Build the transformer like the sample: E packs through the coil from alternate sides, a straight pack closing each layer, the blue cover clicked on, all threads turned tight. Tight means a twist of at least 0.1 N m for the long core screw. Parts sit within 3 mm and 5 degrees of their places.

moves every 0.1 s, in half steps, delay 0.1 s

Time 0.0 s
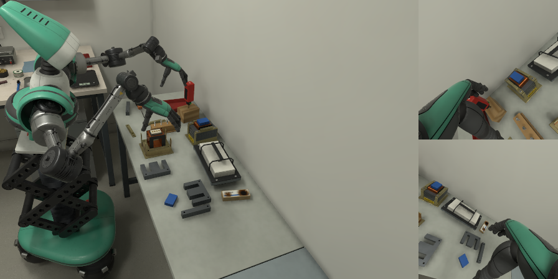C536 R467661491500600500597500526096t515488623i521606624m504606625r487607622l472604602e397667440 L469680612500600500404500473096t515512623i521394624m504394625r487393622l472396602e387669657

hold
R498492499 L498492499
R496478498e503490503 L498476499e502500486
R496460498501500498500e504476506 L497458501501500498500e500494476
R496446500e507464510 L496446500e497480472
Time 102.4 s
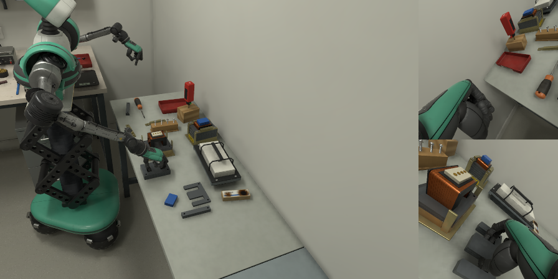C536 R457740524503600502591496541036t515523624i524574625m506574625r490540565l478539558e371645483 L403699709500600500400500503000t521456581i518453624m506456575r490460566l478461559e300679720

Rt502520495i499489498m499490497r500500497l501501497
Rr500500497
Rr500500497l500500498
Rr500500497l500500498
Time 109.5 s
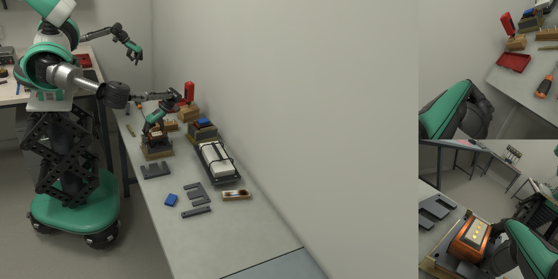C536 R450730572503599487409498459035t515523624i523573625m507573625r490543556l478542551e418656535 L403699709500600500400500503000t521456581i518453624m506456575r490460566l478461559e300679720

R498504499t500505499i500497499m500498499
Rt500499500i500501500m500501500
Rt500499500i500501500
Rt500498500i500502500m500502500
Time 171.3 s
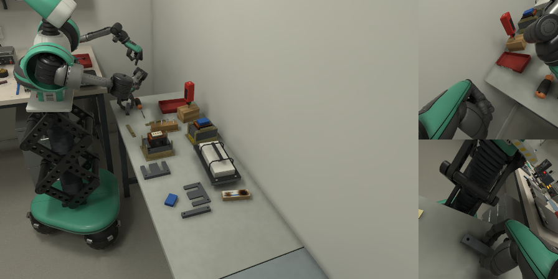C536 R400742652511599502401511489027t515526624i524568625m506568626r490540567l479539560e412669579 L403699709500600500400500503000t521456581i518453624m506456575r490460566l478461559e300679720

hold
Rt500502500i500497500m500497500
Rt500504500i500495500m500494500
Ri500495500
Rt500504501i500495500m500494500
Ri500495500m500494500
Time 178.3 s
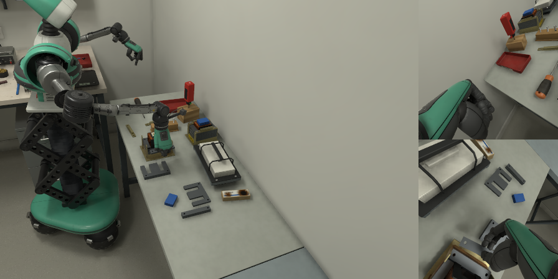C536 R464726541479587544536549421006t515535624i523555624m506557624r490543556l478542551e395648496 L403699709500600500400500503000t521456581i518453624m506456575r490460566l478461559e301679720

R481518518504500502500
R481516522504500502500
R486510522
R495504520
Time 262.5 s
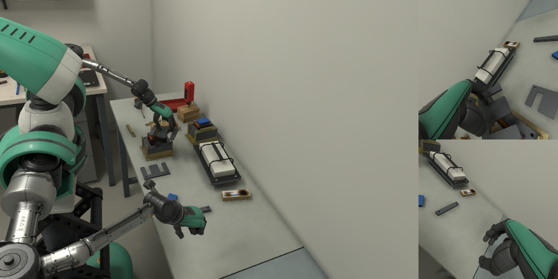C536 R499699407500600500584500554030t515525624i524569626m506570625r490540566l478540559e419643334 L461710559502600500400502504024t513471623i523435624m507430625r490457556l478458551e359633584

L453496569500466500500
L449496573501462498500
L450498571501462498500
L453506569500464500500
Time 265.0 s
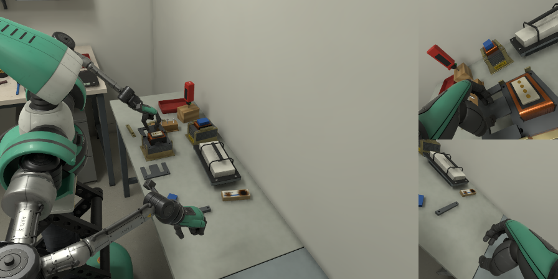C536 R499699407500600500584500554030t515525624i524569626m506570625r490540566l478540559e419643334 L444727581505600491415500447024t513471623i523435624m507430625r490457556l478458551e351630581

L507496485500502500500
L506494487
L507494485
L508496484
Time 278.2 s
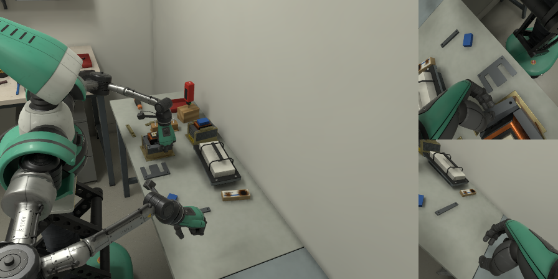C536 R499699407500600500584500554030t515525624i524569626m506570625r490540566l478540559e419643334 L460727547479586547462448577006t514464623i523444624m505442624r490457556l478458551e388668579

L498502510500486500500
L498504508500490500500
L498506508
L500504504
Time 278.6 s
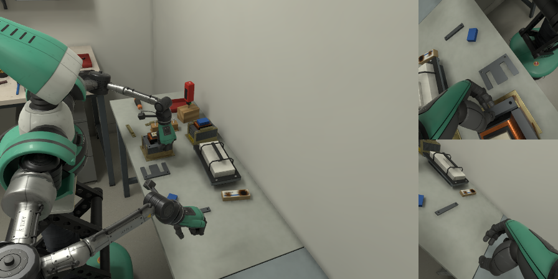C536 R499699407500600500584500554030t515525624i524569626m506570625r490540566l478540559e419643334 L459728550475586545456448574006t515464623i523444624m505442625r490457556l478458551e387668580

hold
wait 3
Lt504476490i499508497m500510495
Lt501491497i500503499m500504498
Lt500501500i500499500m500499500
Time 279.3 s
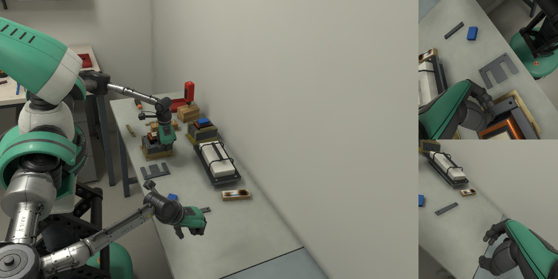C536 R499699407500600500584500554030t515525624i524569626m506570625r490540566l478539559e419643334 L459728550475586545456448574006t514464624i523444624m505442625r490457556l478458551e387668580

Lt500501500i500498500
Lt500502500i500498500m500498500
Lt500506501i500495501m500496501r500502503l500500502
Lm501496501r500502506l501502505
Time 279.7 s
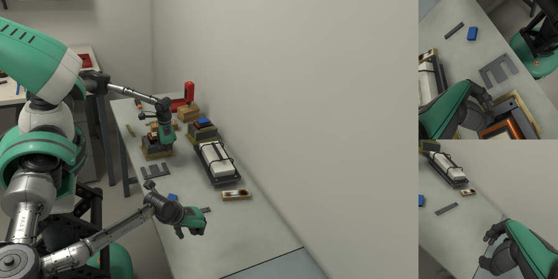C536 R499699407500600500584500554030t515525624i524569626m506570625r490540566l478539559e419643334 L459728550475586545456448574010t514466624i523442625m505440625r490458556l478458551e387668580

Li500496500r500502506l501503504
Li501498500m501499500r500500502l501502504
Lr500500502l500501504
Lt501501500r500500502l500500502
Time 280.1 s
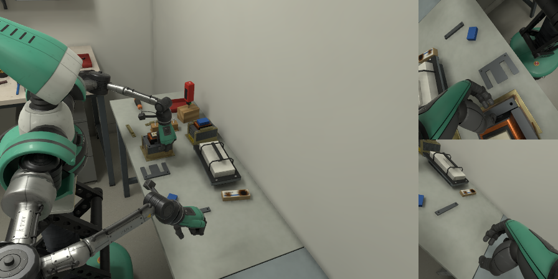C536 R499699407500600500584500554030t515525624i524569626m506570625r490540566l478539559e419643334 L459728550475586545456448574017t514469624i524437625m506437625r490460562l479461557e387668580

L500500500l500500501
L501500498r500500502
L502500496
Ll501500501
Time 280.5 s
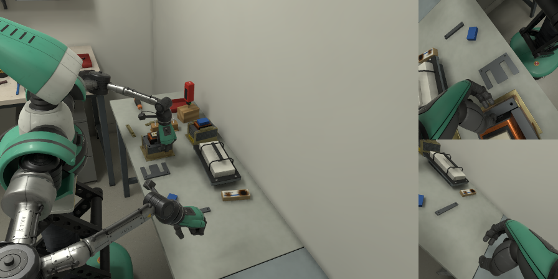C536 R499699407500600500584500554030t515525624i524569626m506570625r490540566l478539559e419643334 L459728550475586545456448574018t515470624i524437625m506437625r490460565l478461558e387668580

Lr500500501
Ll500500501
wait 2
L499496497504510502500t500496500i500504500m500505500
L499494497505518504500
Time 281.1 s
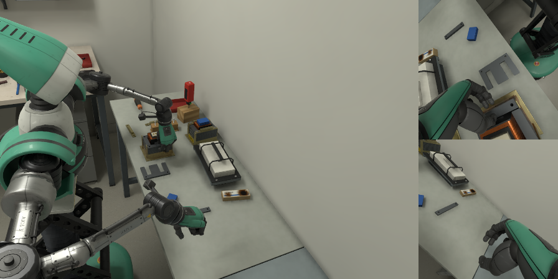C536 R499699407500600500584500554030t515525624i524569626m506570625r490540566l478539559e419643334 L459728549475585546457448574017t515470624i524437625m506437625r490460566l478461560e388669579

L498496499503514503500t500496500i500504500m500505500
L497500503502506501500t500496500i500504500
L497502503502502501500t499500500i499500500m500501500
L497500505t500494498i499503499m500504498r500500499l501500499
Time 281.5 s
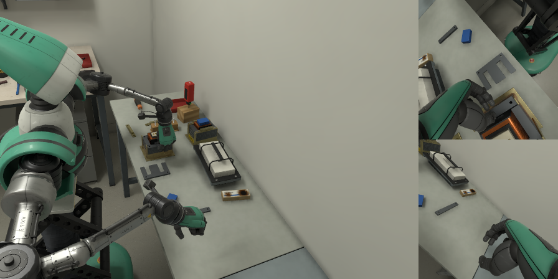C536 R499699407500600500584500554030t515525624i524569626m506570625r490540566l478539559e419643334 L459728549478584550464445576007t515465624i524443625m506443625r490460566l478461560e388669579

Lt500499500i500501500m500501500r500500501l501500500
Lt500496499i500502500m500502499r500499500
L500500500t500496499i500502499m500502499r500500498l500500499
Lt500495499m500503499r500500497l500500498
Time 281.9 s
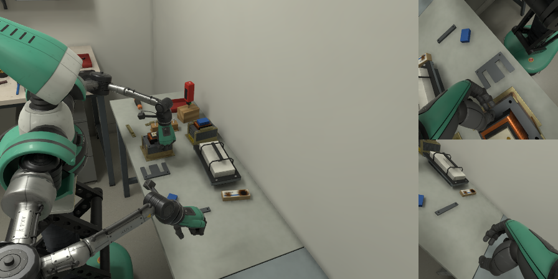C536 R499699407500600500584500554030t515525624i524569626m506570625r490540566l478539559e419643334 L459727550477584550465445576002t515461623i524444625m506444625r490459566l479461559e388668579

Lr500500497l500500497
Lr500499498
L501496498
L506480487t500506501i500495501m500496500
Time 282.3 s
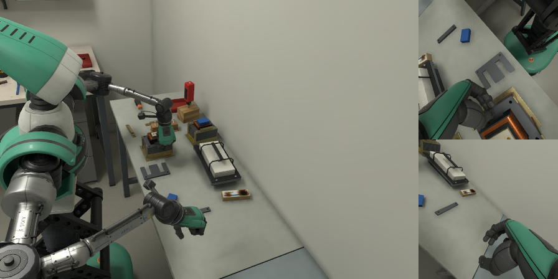C536 R499699407500600500584500554030t515525624i524569626m506570625r490540566l478540559e419643334 L459728550477584550465445576000t515458623i523446624m506445625r490459562l479461556e389669579

L509462476498502499500t500516502i500486502m500486501r500500502l500500502
L506452468495516497500t500522501i500481501m500480501
L502454466490530498500t500517501
L493476466484544497500m500492500r500500502l500500502
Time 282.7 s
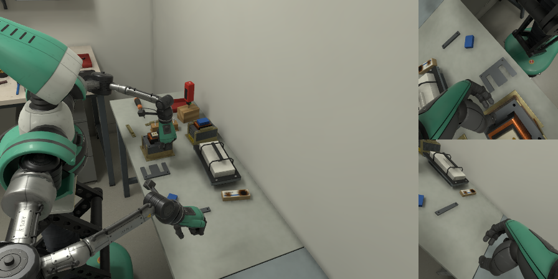C536 R499699407500600500584500554030t515525624i524569626m506570625r490540566l478539559e419643334 L461720545482585549470448580030t515475624i523430625m506430625r490459564l479461558e391668579

L490498469479554497500
L487510470478560499500
L488514468478560501500r500501501
L490514469479560503500
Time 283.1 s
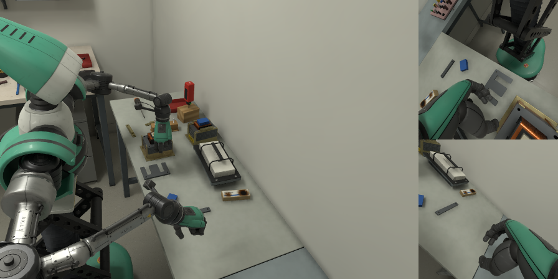C536 R499699407500600500584500554030t515525624i524569626m506570625r490540566l478540559e419643334 L459719537502592540504460592040t515481625i523426625m506425625r490459566l479461560e390669579

L490512469478560505500
L490512469479560508500
L492514470480560511500e533512485
L494514471482560511500
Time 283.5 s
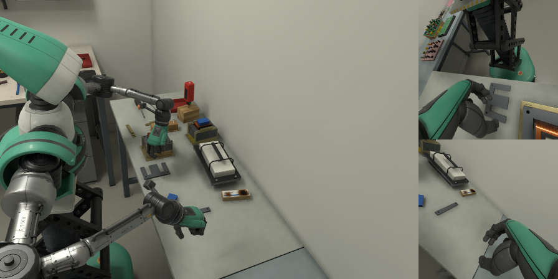C536 R499699407500600500584500554030t515525624i524569626m506570625r490540566l478540559e419643334 L457722530511597521546476585041t515481625i523426625m506425625r490460566l479461560e395672576

L494512471483560514500
L494512469486560516500
L494512469488558517500e554508470
L496510474489548515500e548492478
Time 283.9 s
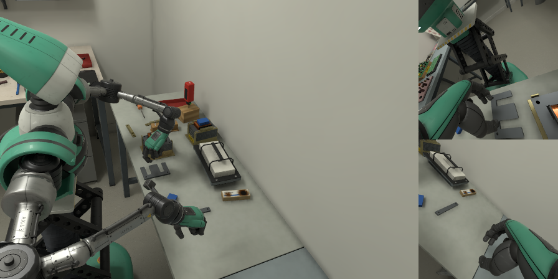C536 R499699407500600500584500554030t515525624i524569626m506570625r490540566l478539559e419643334 L456726522505600504584494554041t515481625i523426625m506425625r490460566l479461560e405675570

L498506481493534510500e535486485
L500502491497518505500e519490491
hold
hold
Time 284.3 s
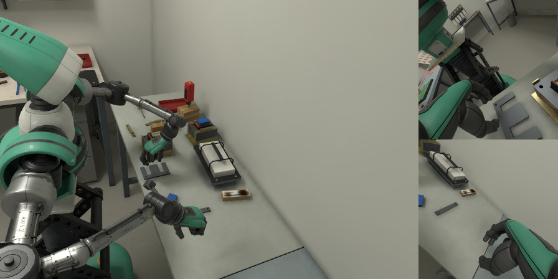C536 R499699407500600500584500554030t515525624i524569626m506570625r490540566l478539559e419643334 L455727519500600500592500540041t515481625i523426625m506425625r490460566l479461560e410673568

hold
L501516507e498494504
L502532514e500490504
L505548522e499498502
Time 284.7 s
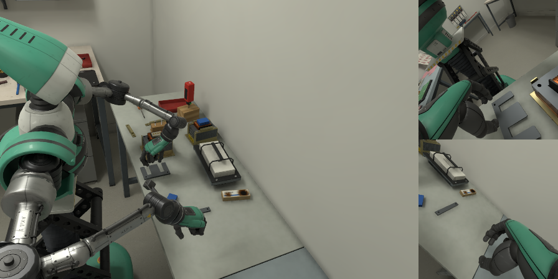C536 R499699407500600500584500554030t515525624i524569626m506570625r490540566l478539559e419643334 L455730521500600500592500540041t515481625i523426625m506425625r490460566l479461560e410672568

L507560528498498499500
L506556520
L504542511
L501532503
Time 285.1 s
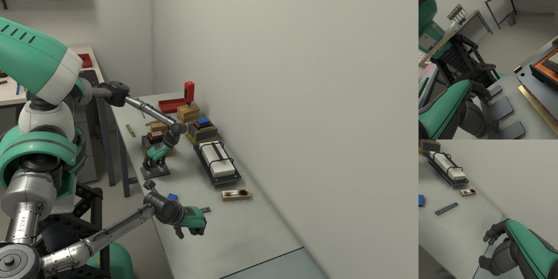C536 R499699407500600500584500554030t515525624i524569626m506570625r490540566l478540559e419643334 L457741525500600500591500541041t515481625i523426625m506425625r490460566l479461560e410674567

L500526500
L500514500
L500506500
hold
